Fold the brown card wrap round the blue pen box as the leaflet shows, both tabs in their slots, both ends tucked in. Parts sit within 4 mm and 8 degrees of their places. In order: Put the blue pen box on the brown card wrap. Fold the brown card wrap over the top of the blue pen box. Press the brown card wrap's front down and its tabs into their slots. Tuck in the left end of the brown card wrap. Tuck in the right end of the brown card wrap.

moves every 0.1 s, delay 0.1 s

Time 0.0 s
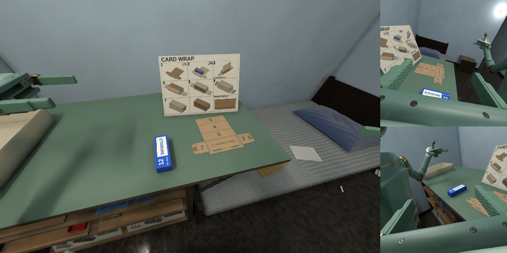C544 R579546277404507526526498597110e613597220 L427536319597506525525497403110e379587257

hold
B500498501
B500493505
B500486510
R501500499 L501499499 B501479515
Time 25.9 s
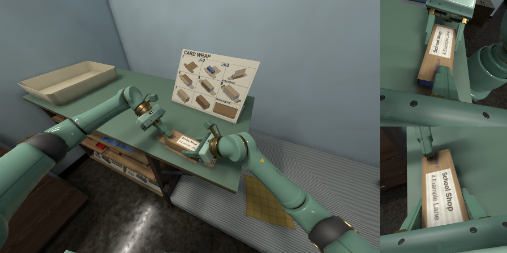C544 R498609330430557542552500586062e585600258 L479598339570557458449498414000e403570300

L481497514483482513500
L481502514480478515500
L482504514478477517500
L483504514478477517500
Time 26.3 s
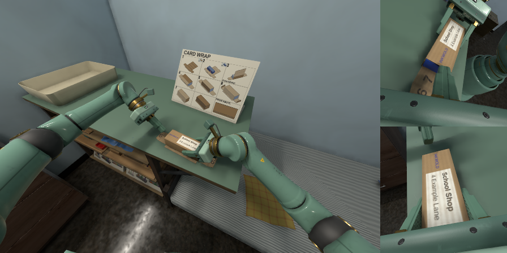C544 R498609330430558542552500586061e585600258 L472597344570560461473472408000e402567301

L484506513479477517500
L484508512479477517500
L485511510478477518500
L486514509478476518500
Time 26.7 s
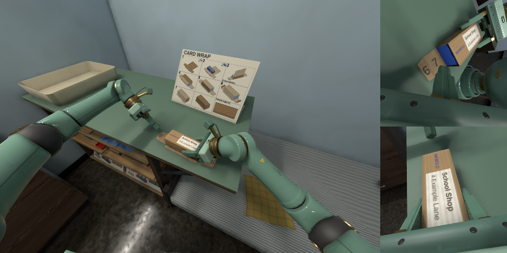C544 R498609330430558542552500585061e585600258 L465600350567565464513442420000e403564302

L488517508480477517500
L489516507481479515500
L492513505485484512500
L494508503490489508500
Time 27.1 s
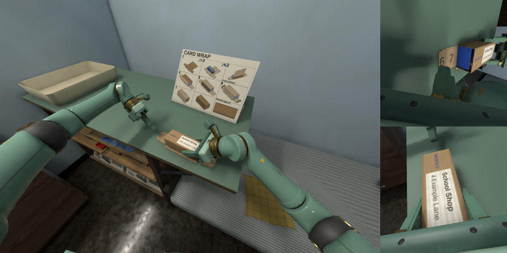C544 R498609330430558542552500585061e585600258 L460606354562569464551429451000e406564304

L498504501496495505500
L499501500499498502500
hold
hold
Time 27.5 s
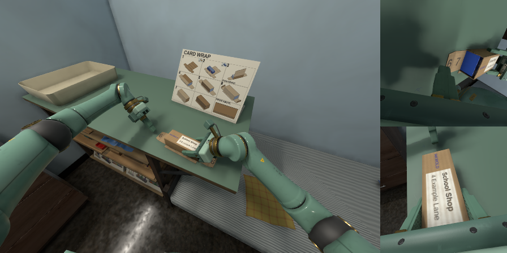C544 R498609330430558542552500585061e585600258 L459609355560571463561429464000e407564305

R501497499502500504500 L503500499500501499500
R502495498504500508500 L506501498
R503494498505500509500e500512482 L507501496
R502495498505500508500 L507500495
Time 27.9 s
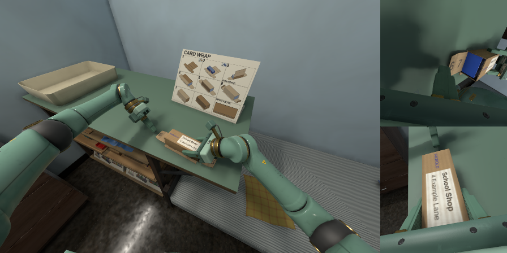C544 R498608330428554543552501586061e585602256 L459609355561570463560429463000e408564305

R501496498503500505500 L508500494
R500498499 L510498494
R499500500499500499500 L507493495
R499502500498500497500 L504488497
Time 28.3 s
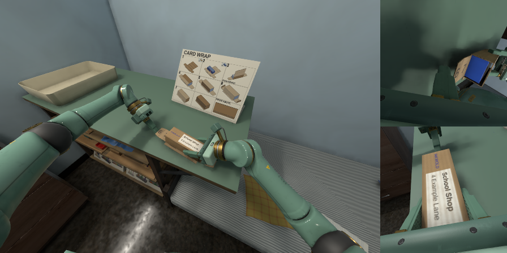C544 R499607329424546546552501586061e585605252 L463609352561570463560429463000e407565304

R498503501497500494500 L504487497499500497500
R498504501496500493500 L507490496497500495514
R498503501496500494500 L510493494496500493510
R499502500497500496500 L512494492495500492513
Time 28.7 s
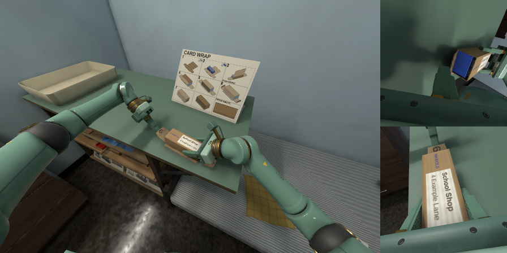C544 R499608330428553544552500585061e584602256 L465605351563568462558426465007e406565304

L513495491495500492500
R500500499500500499500 L514495491496500494500
L516495490498500496500e502510497
L516494490e501509496
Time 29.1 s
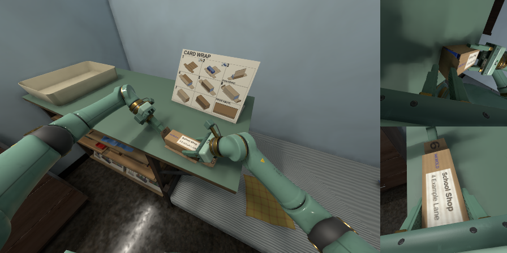C544 R498609330430557542552501585061e584601258 L469603348569559458550419469020e407568303

L513495492e500506497
R500499500 L509495494
L505498496
L501499499
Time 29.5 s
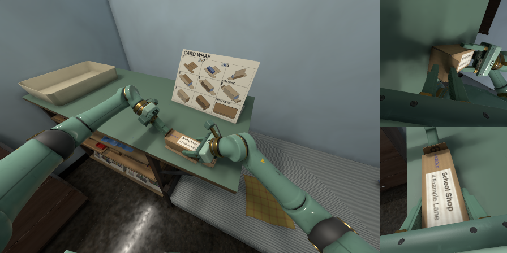C544 R498609330430557542552500585061e584601258 L475601345570557457549418470019e407570302

L490502504
L479504511
L472506516
L473505516
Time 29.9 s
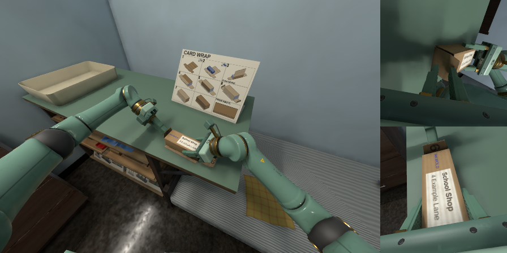C544 R498609330430558542552500585061e584601258 L472602347570557457549418470020e407569303

L483503510
hold
hold
hold
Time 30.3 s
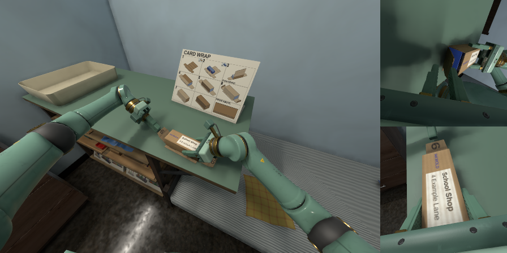C544 R498609330430557542552500585061e584601258 L464603352570557457548418470020e409566305

hold
L501503499500501501506
L502507498
L504505497
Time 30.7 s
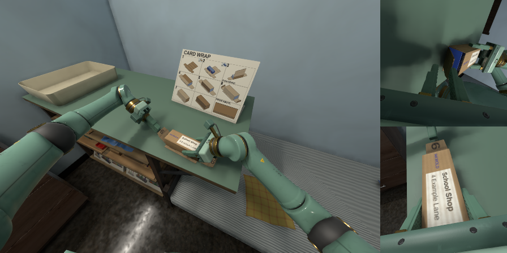C544 R498609330430557542552500585061e584601258 L464604352570557457548418470021e409566305

L505502496
L506498496
L507498495
L509498494
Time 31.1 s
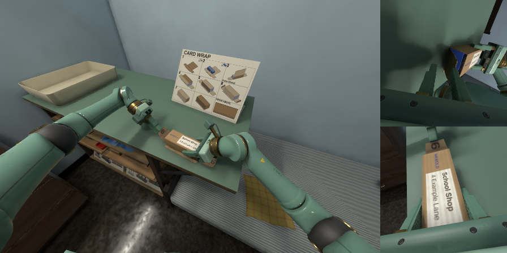C544 R498609330430558542552500585061e584601258 L466605351570557457549418470026e409567305

L511499492
L513500492
L512503492
L509503494
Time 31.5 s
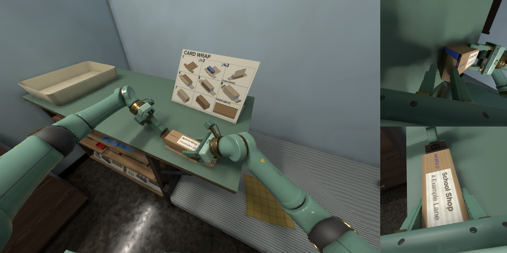C544 R498609330430558542552500585061e584601258 L470604348570557457549418470026e408568304

L506503495500501500493
L505501496
L504499497500500500494
L503497497
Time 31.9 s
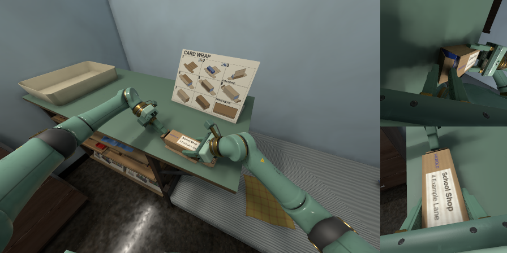C544 R498609330430558542552500585061e584601258 L473605346569557456548418469019e408570303

L503497497
L504498498
L503499498
L503500498
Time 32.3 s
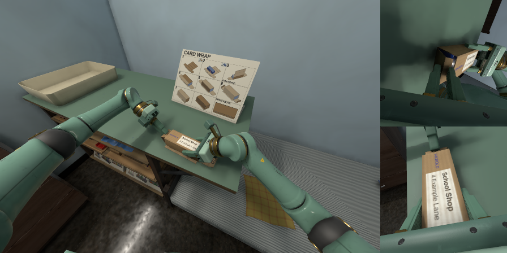C544 R498609330430558542552500585061e584601258 L474604346569557456549418470013e408570303

L503500497
L504500497
L503499497
L502498498
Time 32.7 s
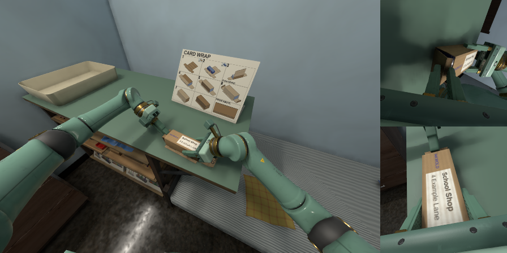C544 R498609330430558542552500585061e584601258 L475604345569557456549418470013e408571302

L501497499500500500504
L501495499
L501495499500500500504
L503495497
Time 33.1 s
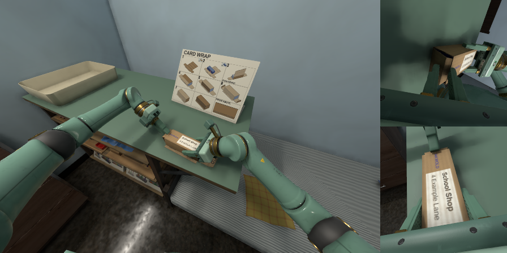C544 R498609330430557542552500585061e584601258 L476603344569557456549418470017e408571302

L506496496
L507497495
L507498495
L506499496
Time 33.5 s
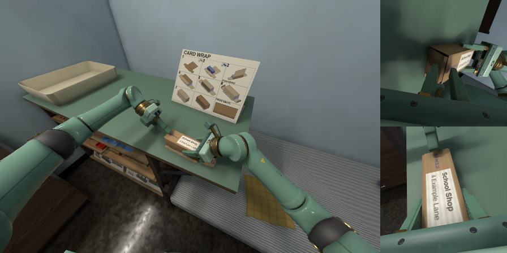C544 R498609330430557542552500585061e584601258 L477601344569558457549418470022e407571302

L505499497
hold
L501499499
L494499503
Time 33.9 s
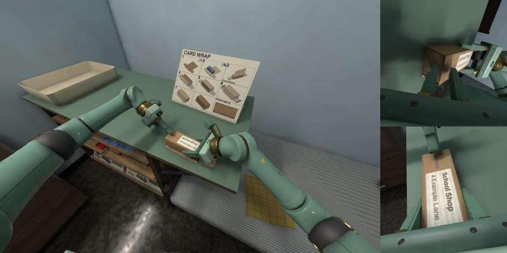C544 R498609330430558542552500585061e584601258 L479601342569558457549418470022e407571302

L489499506
L490499505
hold
L499500500
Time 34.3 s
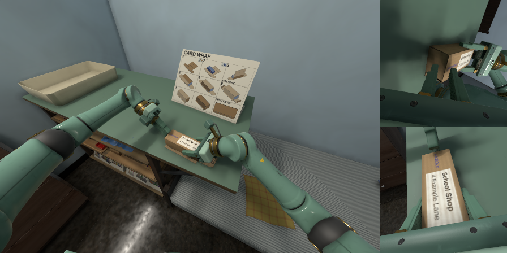C544 R498609330430558542552500585061e584601258 L476601344569557456549418470021e407570302

hold
R500499499500500500518 L500499500501501500540
L500499500505504498540
L500499500510508494540
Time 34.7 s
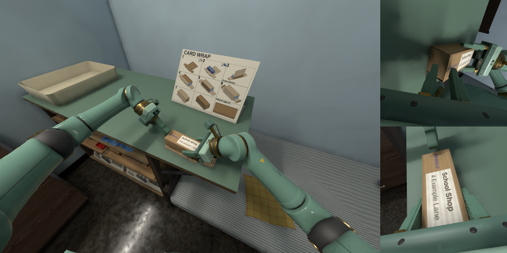C544 R498609330430557542552500585076e584601258 L476601344569557456549418469027e407570303

L499499500516514489528
R501500499 L499499500522519486500
R507498495 L499499500526522484500
R515496491 L499499500527523483500
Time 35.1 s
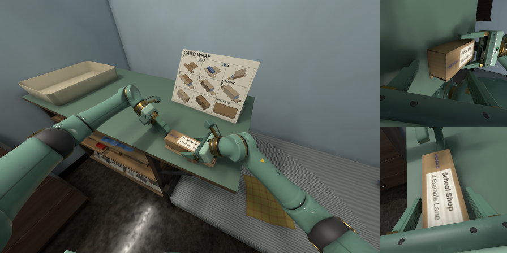C544 R498609330430558542552500585079e584601258 L476601345569557456534421449086e407569303

R526492484 L499499500527523483500
R534490479499500501500 L499499500527523483500
R536490478495504502500 L499499500527523483500
R531493481490509505500 L499499500527522483500
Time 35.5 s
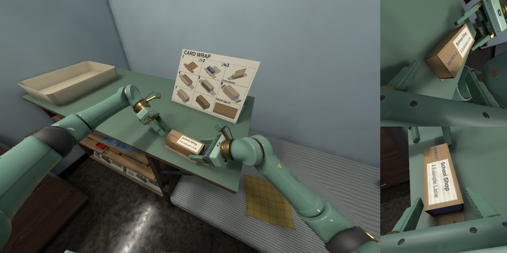C545 R506606325430558543552500585079e594600252 L475601345569558456494444417086e407568303

R524495485483516508500 L500500499526522484500
R517497489477521510460 L504501497524520485500e501505499
R514498492474523512460 L515504491518515489500
R513498492474524513460 L525508484511509493500
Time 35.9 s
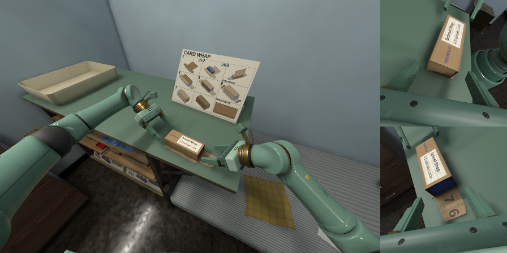C544 R518604318432559544565519574076e599600245 L475601345569558456458483411086e407568303

R513500492473525512460e492509492 L531511480505504497500
R512501492473525512500 L532512479
R511506493473524512500 L525509484
R510510493474524512500e500502493 L515505490500500500481
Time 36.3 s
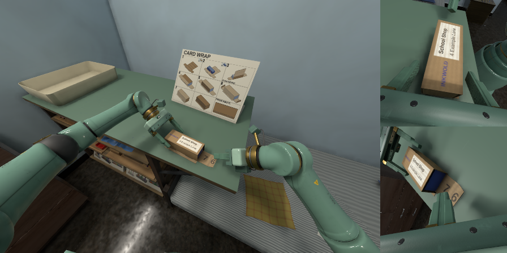C544 R524603315436564543577554534000e597604241 L485605339569558457447500415086e409575301

R509513493474524512500e506499494 L507502495
R508513494476522511500e506499494 L503501498500500499491
R506511495481517508500e502501495
R504507497487511505500e502499497 L500500500500500500496
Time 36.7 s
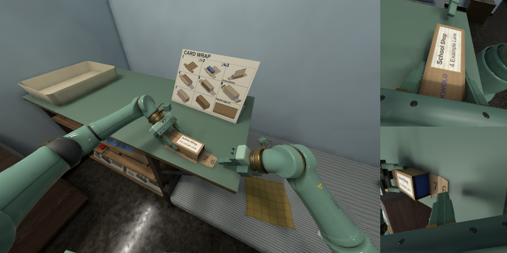C544 R528608312439569538567571479000e597604238 L491607335569558457447500415062e410577300

R502504498494506503500e503499499
Re502499500
R500500500500500500500
R500499500
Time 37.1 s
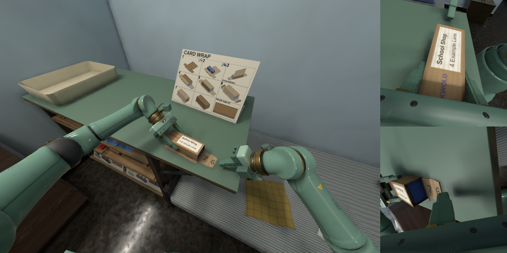C544 R529610311439571537560571463000e598604237 L491607335569558457447500415062e410577300

hold
hold
R498500500 L499498500497500497500
R496500501500501500500 L498495500495500493500
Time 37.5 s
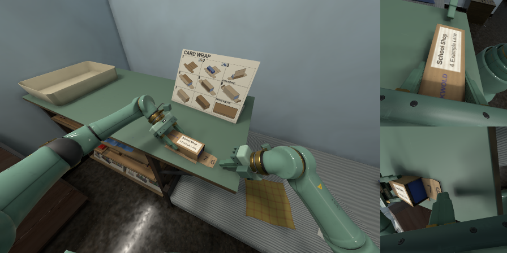C544 R529610311439571537560571463000e598604237 L491607335569557456447500415062e410577300

R494500502 L497494501494500491500
R492500503 L497494501495500491500
R491500505
R490499506e498497511
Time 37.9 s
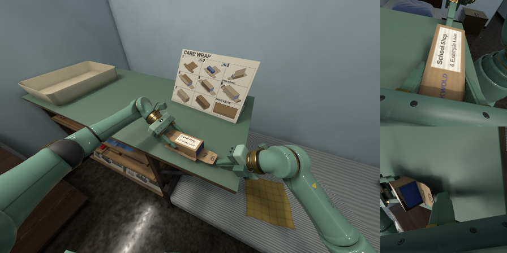C544 R527611312440571537560571463000e597605239 L490605335575547453446501416062e411578300

R493493503e504492512 L501501499500500501500
R497487501e505492510 L501502499502500504500
R496487502502500502500e500497505 L502504498504500506500
R493490504503500505514 L502504498504500507500
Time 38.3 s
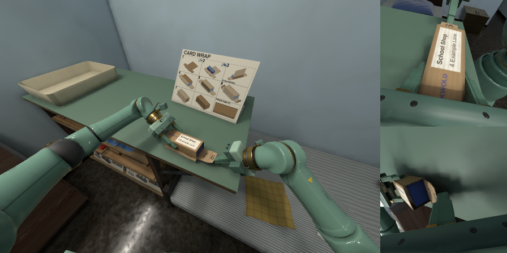C544 R524608314440571537560571463000e597603243 L491606335574550454447500415062e411578300

R490493505504500507510 L501504498504500506500
R488494506505500508506 L501503499503500504500
R487495508505500508500
R486495509504500506500 L500500499500500501500
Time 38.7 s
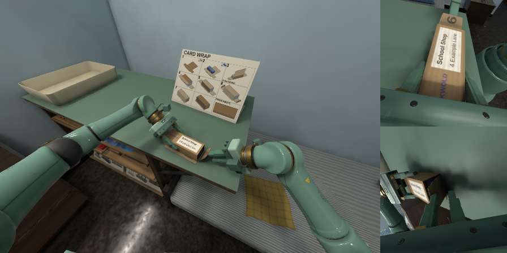C544 R520605316433562541553578467019e594605242 L491607335569557457447501415062e410577300

R485495509503500504500
R484494508
R487495506
R491496505
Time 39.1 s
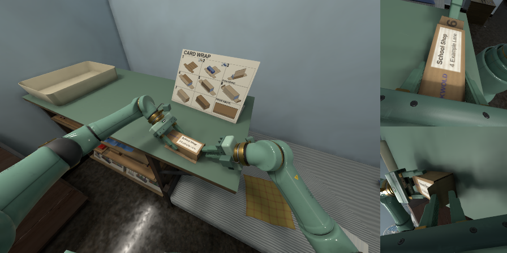C544 R514603320430557543549582470019e588607244 L491607335569557457447500415062e410577300

R495498503
R499499500
R509501494
R520503487
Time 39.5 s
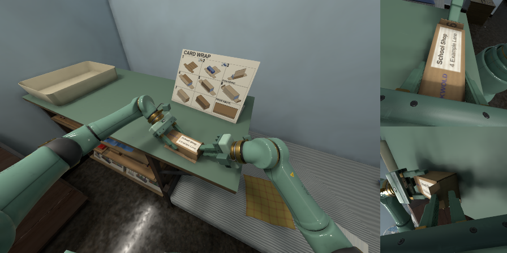C544 R513603321430557543549582470019e587607246 L491607335569558457447500415061e410576300

R527506483
R527506483 L501500499
R518504489
hold
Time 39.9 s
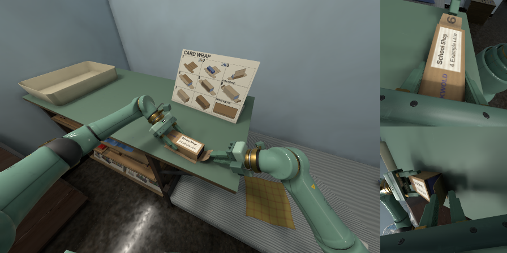C544 R523605314430557543549582470019e594607237 L491607335569558457447500415061e410577300

hold
hold
R499503500499500500506
R498506500
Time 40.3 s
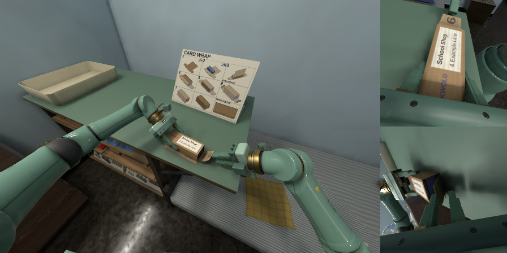C544 R523605314430557543549582470019e595606236 L491607335569558457447500415061e410577300

R496504501
R495501503
R494498504
R494499504
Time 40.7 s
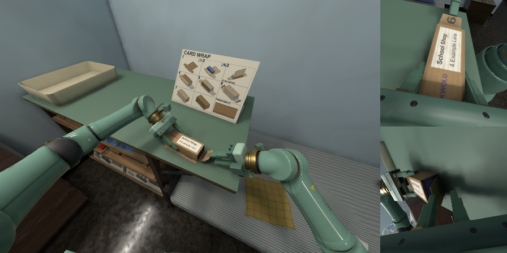C544 R522606315430557543549582470026e594607236 L491607335569558457447500415061e410577301

R492499505
R490499506
R488501507
R489502506
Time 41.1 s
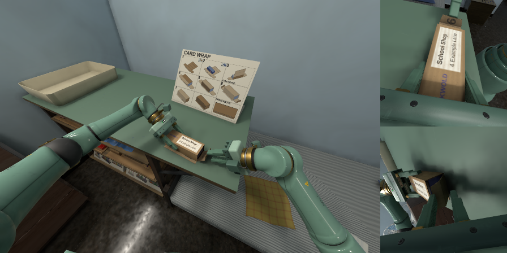C544 R519605317430557543548582470026e592607239 L491607335569558457447500415061e410577300

R492502505
R494503503500500499493
R496502502
R497499502500500500494
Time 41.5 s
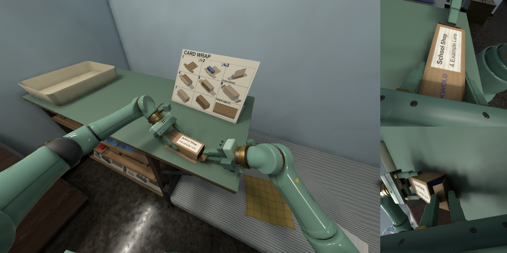C544 R516606319431558543549582470019e590607242 L491607335569558457447500415061e410577300

R497497502
R496497502
R497498502
R497500501
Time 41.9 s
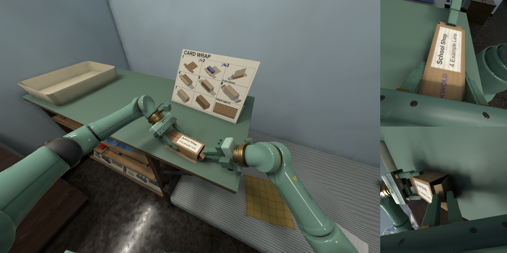C544 R514605320430558543549582469013e589607243 L491607335569558457447500415061e410577300

R497500501
R496500502
R496500502
R497499501
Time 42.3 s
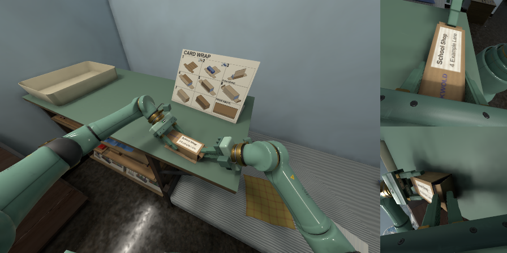C544 R513605320430558543549582469013e588607244 L491607335569558457447500415061e410577300

R498498501
R499497501500499500504
R499496500
R499495500500500500505
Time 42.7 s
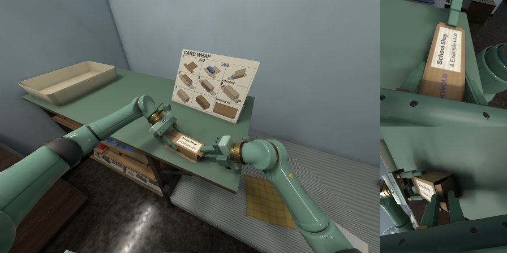C544 R512605321430558542549582469017e587607245 L491607335569558457447500415061e410577300

R497494501
R494495503
R493497504
R493499504
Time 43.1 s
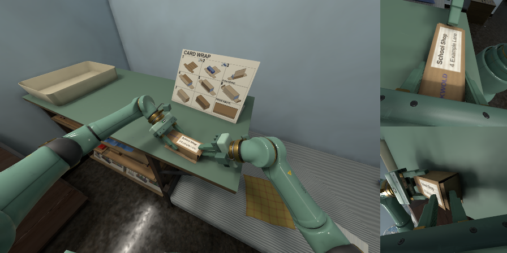C544 R511603322430558542549582469022e586606247 L491607335569558457447500415061e410577300

R495500503
R496500502
hold
R499500500
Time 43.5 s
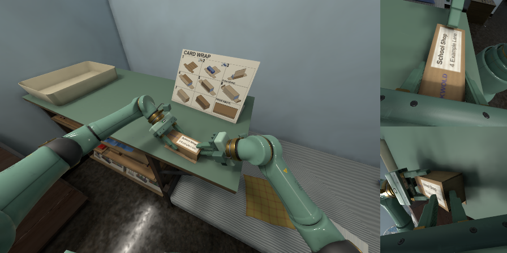C544 R509603323430558542549582469022e585606249 L491607335569558457447500415061e410576300

R506500496
R512500492
R510500493
hold
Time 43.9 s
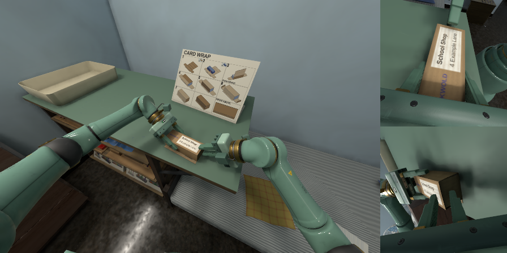C544 R512603321430558543549582469022e587606247 L491607335569558457447500415061e410576300

hold
hold
R503497498 L500500500500500500526
R506494496 L499499500
R511491494 L495494503
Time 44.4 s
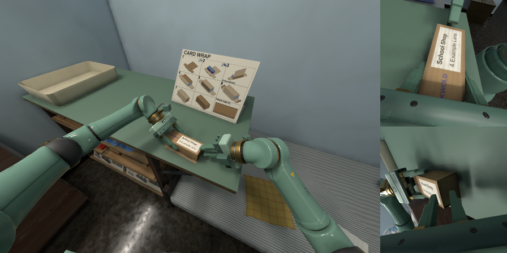C544 R513603321430558542549582469022e588606246 L491607335569558457447500415067e410577300

R514488491 L488487507
R516486490e511497495 L478477514
R516486490 L470469518
R512489492 L466465521
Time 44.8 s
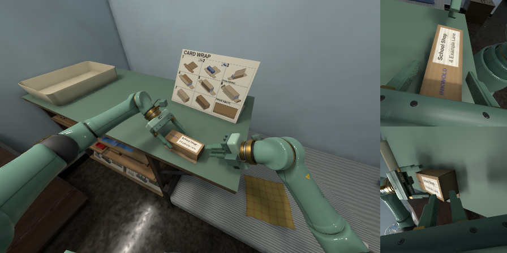C544 R518598317430558543549582469022e592605244 L486602338569558457447500415087e408573301

R508493494 L468467520
R504496497 L475474516
L482481511
L491490505
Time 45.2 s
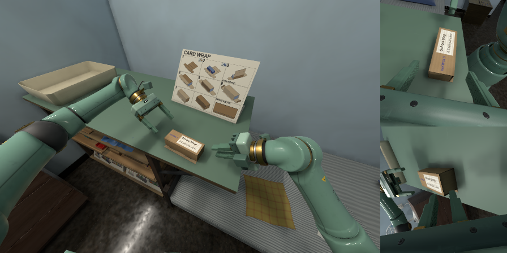C544 R522595315430558543549582470022e595604243 L474589346569557457447501415087e405563304

hold
hold
hold
hold
